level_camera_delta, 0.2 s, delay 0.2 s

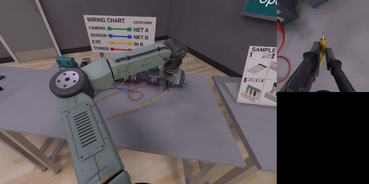R 154 417 520, 9 95 29, 81 10 -57, 11. Base. Camera 504, 0 65 76, 100 0 0

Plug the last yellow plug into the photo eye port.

R566522543467452493489 B500500500
